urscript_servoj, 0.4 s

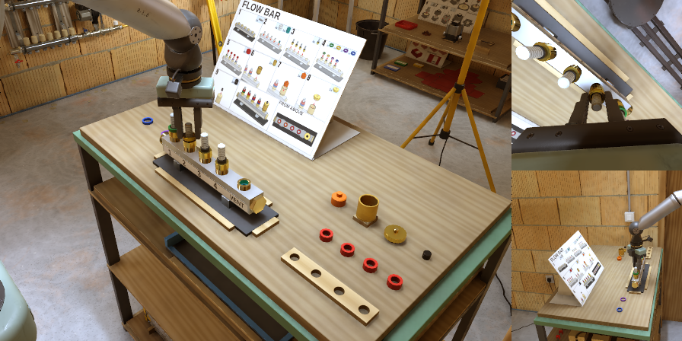R joints -2 28 7 97 -4 55 -36, 560 72 135, 0 0 -100, -73 69 0, 27. Torso joints 543. Base. Camera 84 -653 668, 55 59 -59, 74 -67 2
servoj([-0.0408, 0.4801, 0.1261, 1.7007, -0.0679, 0.9682, -0.6213])
rq_move(192)
set_torso([0.543])
set_base([0.000, 0.000, 0.0000])

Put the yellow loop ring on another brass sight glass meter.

servoj([-0.0411, 0.4843, 0.1257, 1.7041, -0.0686, 0.9610, -0.6208])
rq_move(255)
